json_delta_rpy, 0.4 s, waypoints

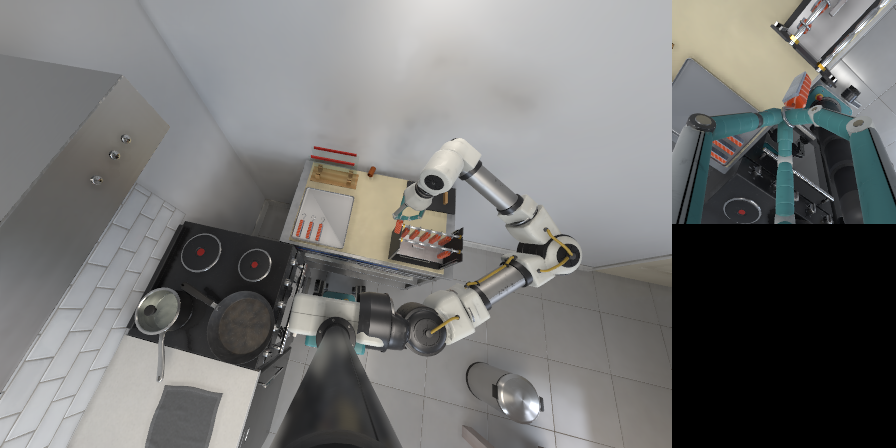R 382 -181 382, 2 8 -100, -99 -12 -3, 0, tips 0 -6 200, 3 3 199, -2 3 199. Camera 32 0 1133, 36 6 -93, 14 -99 0

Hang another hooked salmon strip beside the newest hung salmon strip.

{"arm": {"position": {"x": -10.5, "y": -150.4, "z": -65.8}, "rotation": {"roll": 0.0, "pitch": -0.9, "yaw": 14.1}, "thumb": {"thumb_x": 0.0, "thumb_y": 7.0, "thumb_z": -2.3}, "index": {"index_x": -5.9, "index_y": -4.6, "index_z": -3.0}, "middle": {"middle_x": 7.2, "middle_y": -5.9, "middle_z": -3.2}}}
